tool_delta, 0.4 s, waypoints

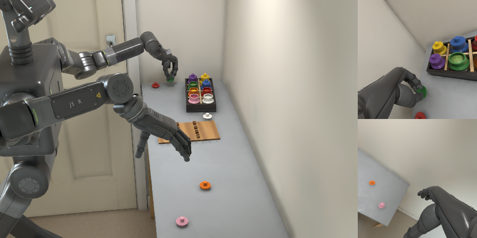R -47 691 940, 0 100 0, 100 0 7, 96, tips 15 -12 123, 21 106 124, 4 106 125, -13 107 122, -28 104 102. L -48 974 1924, 0 100 -1, -71 -1 -70, 5, tips 16 -37 124, 24 -57 125, 6 -57 126, -10 -41 57, -22 -41 52. Base. Camera 1030, 0 53 85, 100 1 0

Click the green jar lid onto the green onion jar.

R500500500 L539497430500500500495t501487496i499505498m499507497r500499499l500499499 B500500500
